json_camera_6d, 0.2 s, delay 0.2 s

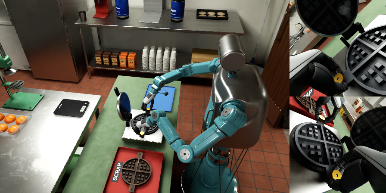R 27 95 1665, 1 77 64, -82 37 -43, 21, tips 15 29 124, 21 65 126, 4 65 125. L -15 240 1490, 2 77 64, 98 10 -15, 23, tips 15 -29 125, 21 -67 125, 4 -67 125. Base. Camera 1221, -2 -77 -64
{"right": {"position": [0.027, 0.095, 1.665], "rotation": [0.567, 0.524, -0.636, -0.824, 0.373, -0.427], "gripper": 0.021, "thumb": [0.015, 0.029, 0.124], "index": [0.021, 0.065, 0.126], "middle": [0.004, 0.065, 0.125]}, "left": {"position": [-0.015, 0.240, 1.490], "rotation": [0.177, -0.635, 0.752, 0.984, 0.101, -0.146], "gripper": 0.023, "thumb": [0.015, -0.029, 0.125], "index": [0.021, -0.067, 0.125], "middle": [0.004, -0.067, 0.125]}, "base": [0.000, 0.000, 0.000]}

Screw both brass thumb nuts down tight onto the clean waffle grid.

{"right": {"position": [0.027, 0.095, 1.665], "rotation": [0.462, 0.565, -0.683, -0.887, 0.307, -0.346], "gripper": 0.006, "thumb": [0.015, 0.037, 0.122], "index": [0.021, 0.058, 0.124], "middle": [0.005, 0.062, 0.124]}, "left": {"position": [-0.015, 0.240, 1.490], "rotation": [0.295, -0.619, 0.728, 0.955, 0.177, -0.237], "gripper": 0.005, "thumb": [0.016, -0.042, 0.120], "index": [0.021, -0.056, 0.123], "middle": [0.004, -0.061, 0.124]}, "base": [0.000, 0.000, -0.001]}
